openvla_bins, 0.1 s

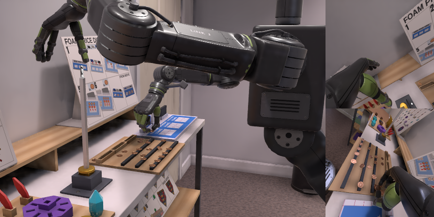R -47 85 1216, 0 97 23, -62 18 -77, 8, tips 17 27 107, 19 56 108, 6 44 67, -10 42 60, -22 40 54. L -252 -132 883, 0 97 22, 95 7 -30, 96, tips 15 12 123, 21 -106 124, 4 -106 125, -13 -107 122, -28 -104 102. Base. Camera 395, 1 -97 -22

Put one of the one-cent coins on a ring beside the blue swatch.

138 124 142 128 140 131 12 128 128 128 128 128 128 128 128 128 128 128 128 128 128 128 128 128 128 128 128 128 255 128 128 128 128 128 128 128 128 128 128 128 128 128 128 128 128 128 128
